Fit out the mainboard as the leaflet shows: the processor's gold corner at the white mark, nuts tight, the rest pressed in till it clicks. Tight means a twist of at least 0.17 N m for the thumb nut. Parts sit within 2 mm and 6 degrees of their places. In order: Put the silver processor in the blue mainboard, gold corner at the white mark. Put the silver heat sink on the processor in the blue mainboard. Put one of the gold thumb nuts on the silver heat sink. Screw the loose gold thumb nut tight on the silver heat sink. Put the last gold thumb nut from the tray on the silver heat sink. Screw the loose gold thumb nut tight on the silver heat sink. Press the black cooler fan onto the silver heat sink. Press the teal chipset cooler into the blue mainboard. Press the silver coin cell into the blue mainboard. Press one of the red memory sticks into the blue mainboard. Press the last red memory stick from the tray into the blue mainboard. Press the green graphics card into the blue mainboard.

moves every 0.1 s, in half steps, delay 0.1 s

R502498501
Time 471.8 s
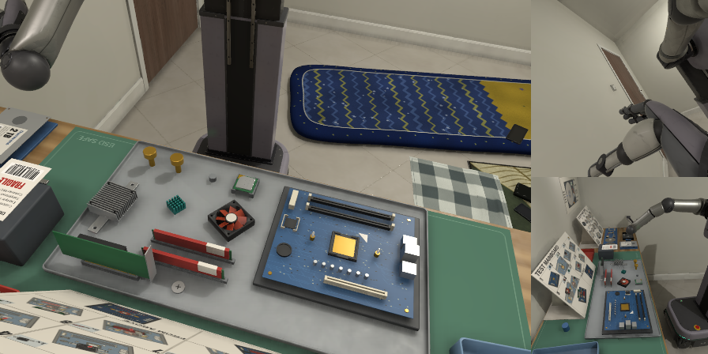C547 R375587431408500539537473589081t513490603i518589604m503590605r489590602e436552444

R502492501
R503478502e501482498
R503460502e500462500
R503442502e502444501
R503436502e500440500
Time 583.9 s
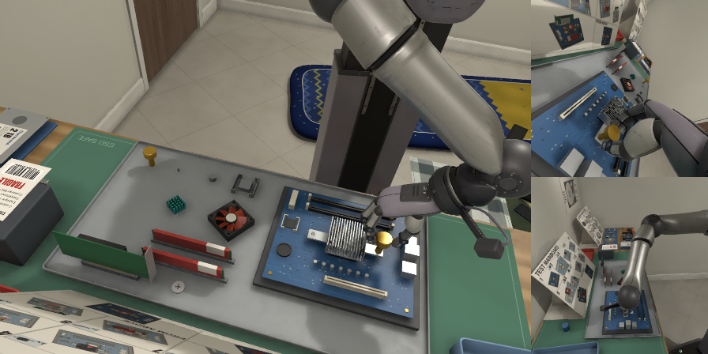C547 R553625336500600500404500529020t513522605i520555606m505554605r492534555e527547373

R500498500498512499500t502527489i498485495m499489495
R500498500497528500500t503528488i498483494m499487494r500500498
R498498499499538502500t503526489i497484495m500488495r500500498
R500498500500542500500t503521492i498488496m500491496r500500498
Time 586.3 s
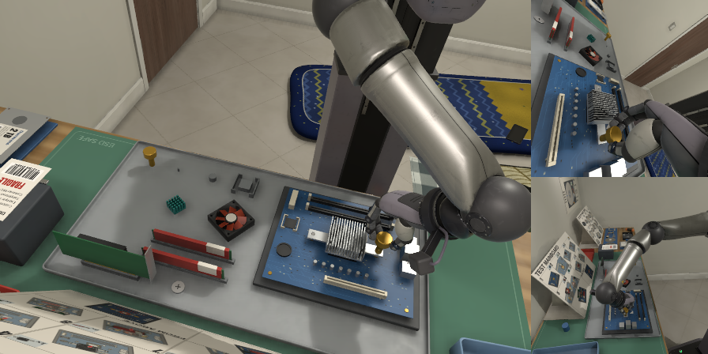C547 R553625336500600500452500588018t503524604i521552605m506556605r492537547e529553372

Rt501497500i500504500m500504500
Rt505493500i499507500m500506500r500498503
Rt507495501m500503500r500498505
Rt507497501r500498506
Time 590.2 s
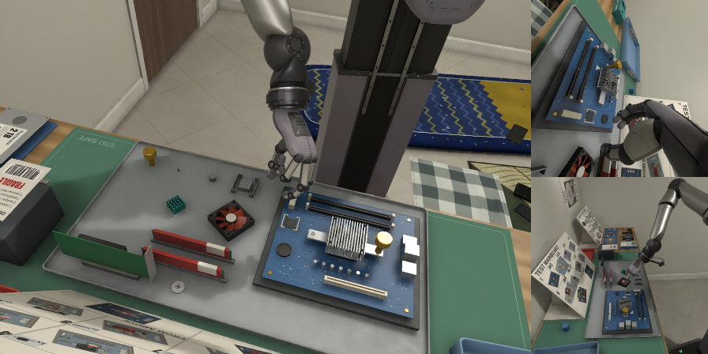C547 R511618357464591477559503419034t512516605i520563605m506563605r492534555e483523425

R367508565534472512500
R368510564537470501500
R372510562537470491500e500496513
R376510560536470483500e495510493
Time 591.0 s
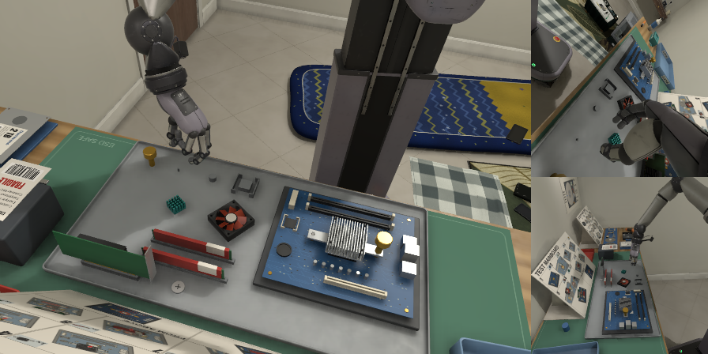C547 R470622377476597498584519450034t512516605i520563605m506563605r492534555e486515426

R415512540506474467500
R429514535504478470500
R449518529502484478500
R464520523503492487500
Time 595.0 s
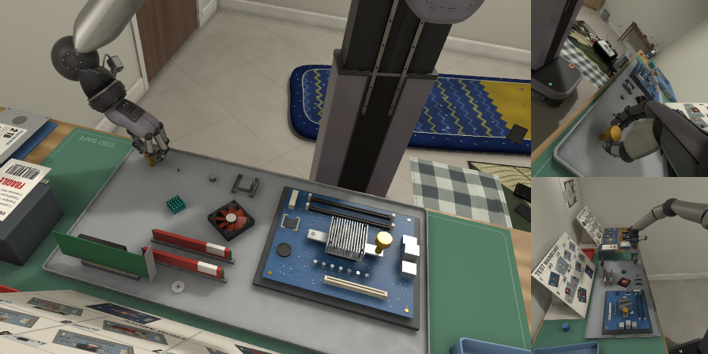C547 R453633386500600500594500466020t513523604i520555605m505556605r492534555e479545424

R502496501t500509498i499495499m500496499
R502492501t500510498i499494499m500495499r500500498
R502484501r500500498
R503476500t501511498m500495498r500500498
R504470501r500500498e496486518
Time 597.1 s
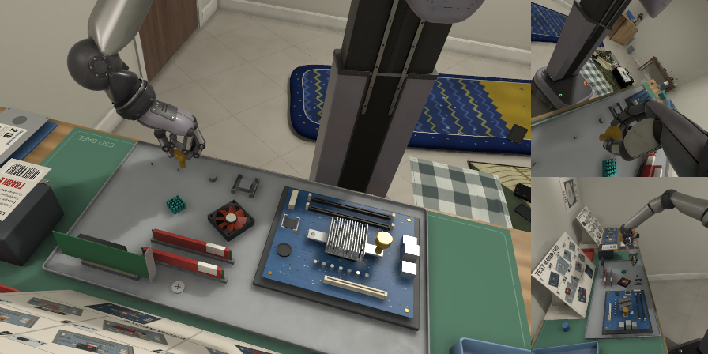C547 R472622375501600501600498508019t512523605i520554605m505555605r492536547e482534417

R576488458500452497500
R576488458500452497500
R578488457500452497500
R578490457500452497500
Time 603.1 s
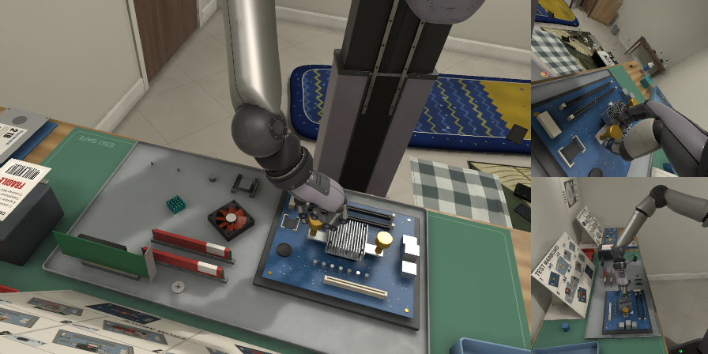C547 R527625343500600500597500475017t512524604i521553605m505554605r492536547e499527393

R500498500500638500500
R500498500500638500500
R500500500500638500500e471518533
R502500501500638500500
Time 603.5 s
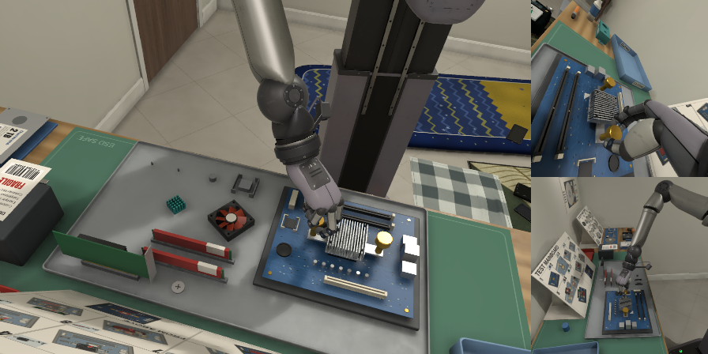C547 R528625343500600500550500414017t512524604i521553605m505554605r492536547e492523402

R499500502502638501500t503521493
R499500502502638501500
R500500503500638503500e537524437
R500498503500636503500
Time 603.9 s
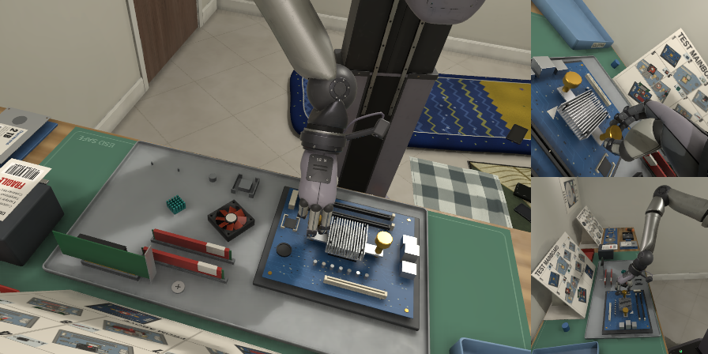C547 R528625343501600501474501403017t513524604i521553605m505554605r492536547e491528402

R500498503499636502500
R502498501499638502500
R502500501499638502500
R502500501502638501500
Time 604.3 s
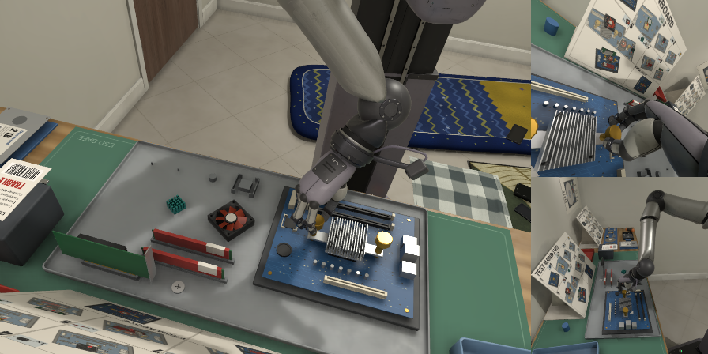C547 R528625343501600500413500450017t513524604i521553605m505554605r492536547e500531390

R502500501500638500500
R502498501500638500500e540542465
R502500501500638500500
R502500501500638500500
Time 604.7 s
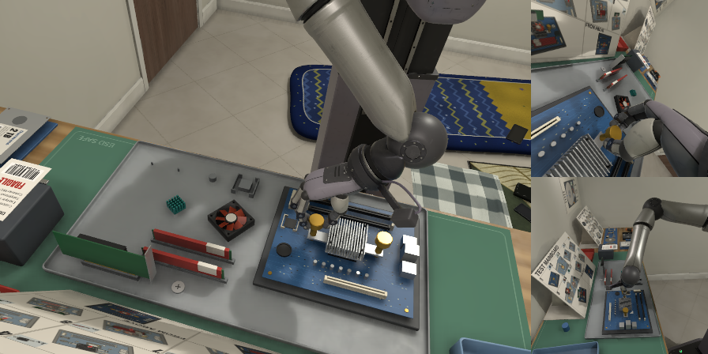C547 R527625343500600499404500527017t513524604i521553605m505554605r492536547e509536382

R502500501501636498500t502520493
R503498502500630500500
R503498502500592500500
R503498502500552500500
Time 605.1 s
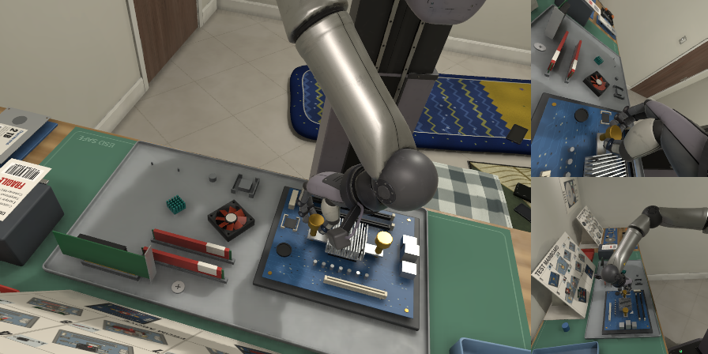C547 R527625343500600500450500586017t512524604i521553605m505554605r492536547e512543379

hold
hold
hold
R502500501500496500500t502515495i498493497m500493497
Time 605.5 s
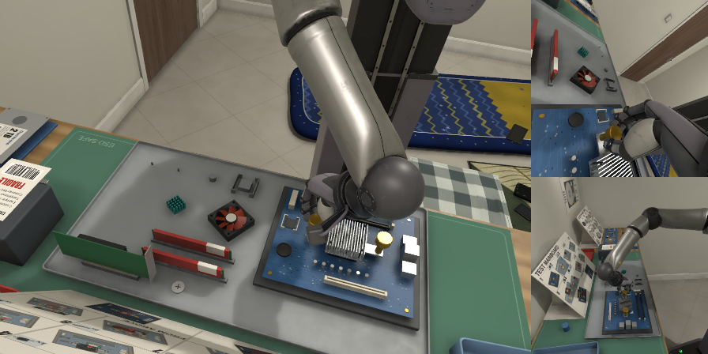C547 R527625343500600500463500593017t513524604i521553605m505554605r492536547e512545379

R502500501500494500500t500505499i499498499m500498499
R503500502500488500500t500499500i500501500m500501500
R503498502500476500500t500498500i500502500m500502500
R503498502500442500500t500497500i500503500m500503500
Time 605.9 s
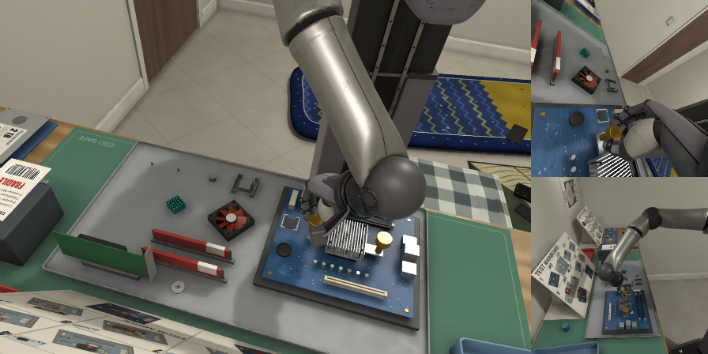C547 R527625343500600500459500591020t513522604i521554605m505555605r492536547e512545379

R502498501500406500500t500496500i500504500m500504500
R502498501499378502500t500496500i500506500m500505500r500499504
R502498501498368499500i499504500m500503500
R503498502500364500500t500499500r500500505
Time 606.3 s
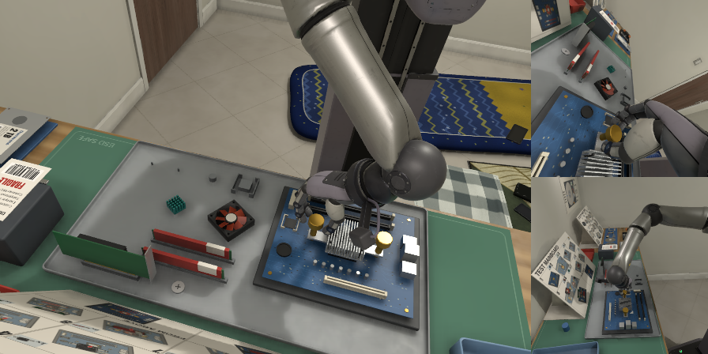C547 R528625343500600500419500559029t513518604i521559605m505560605r492535549e512541379

R503498502500366500500r500499505e461466530
R503496502499364502500
R503496502500366500500r500499503
R503498502500364500500
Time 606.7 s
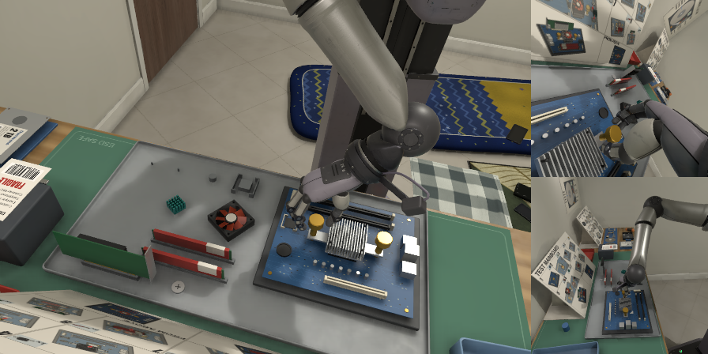C547 R527625343500600500401500485030t513518604i520560605m505561605r492534554e507535383

R503498502500366500500
R503498502500364500500
R502498504500364500500e431488583
R502498504500364500500
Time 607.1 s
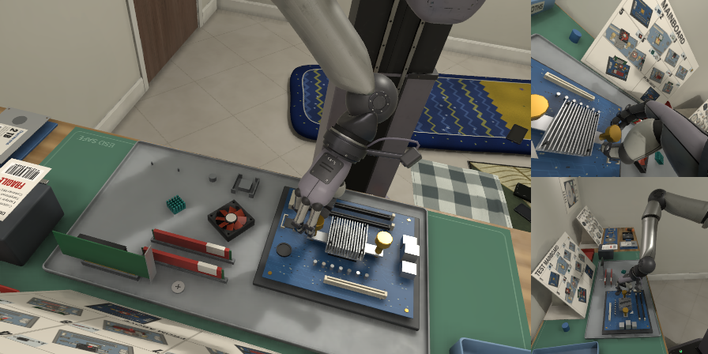C547 R527625343500600501440501420030t513518604i520560605m505561605r492534555e498531393

R500498503498364499500
R502498501498364499500
R500498500498366499500
R500498500497366500500
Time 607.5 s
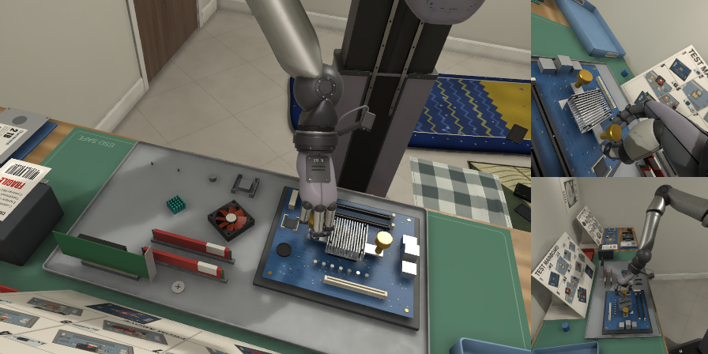C547 R528625343500600501514501401030t513518604i520560605m505561605r492534555e490528404

R500496500500366500500
R500496500500364500500
R502498501503364500500e540508443
R500498503503364500500
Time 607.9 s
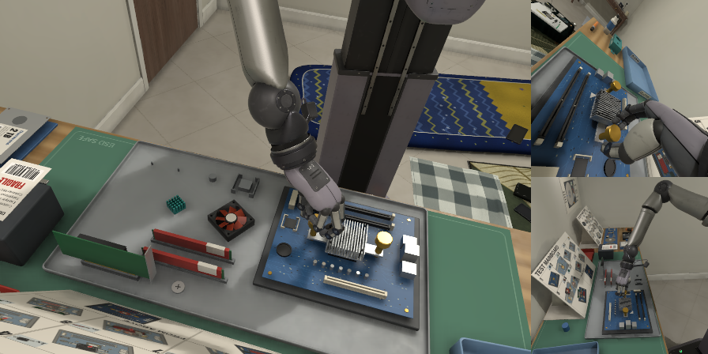C547 R527625343500600499579500439030t513518604i520560605m505561605r492534555e494523401

R502498501503364500500
R503498502501364498500
R503498502501366498500t500504500i500496500m500497500e565540431
R503498502500366500500t500505500m500496500
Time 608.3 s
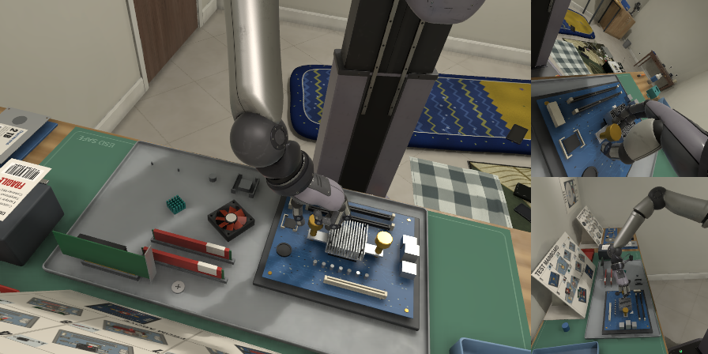C547 R527625343500600500599500512030t513518604i520560605m505560605r492534555e501528390

R504498501502372501500t500505500i500496500
R504498501502406501500t500504500i500496500m500496500
Rt500504500i500495500m500501500
R500498503500492500500t499500500i499500500m500501500
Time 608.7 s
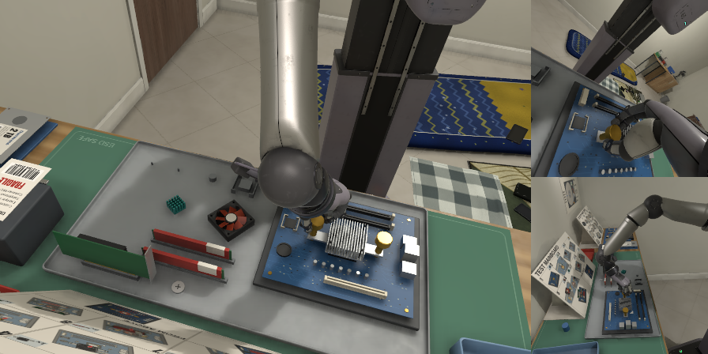C547 R527625343500600500571500571021t513523605i520556605m505556605r492534555e512533380

R500498503500522500500t500511497i499495499m500496499r500500499
R500498503500564500500t502522491i498490496m500489496r500500497
R503498502500604500500t502519494i499491497m500491497
R503498502500632500500t503519494i499491497
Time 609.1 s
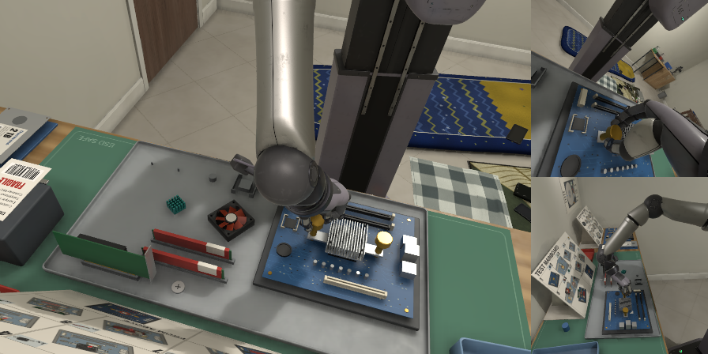C547 R527625343500600500581500558018t512525604i520555605m505556605r492534554e511533381

R503496502500642500500t503520493i499490497m499491497r500500498
R503496502500644500500t503522491i498489496m499490496r500500498
R503496502498646499500t504525490i498487496m499488496r500500498
R502496501498646499500t504527488i498486495m500487495r500500498
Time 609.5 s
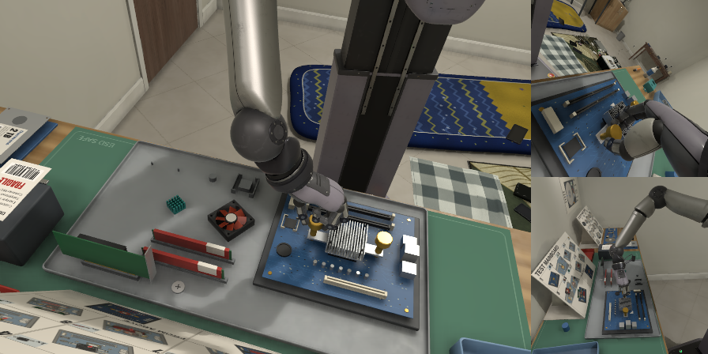C547 R527625343499600500598501482017t512525604i520555605m505555604r492534551e500527392

R502496501498646499500t504528487r500500498
R503498500500644500500r500500498
R503498500500644500500t504527488r500501498e465520541
R503498500500644500500
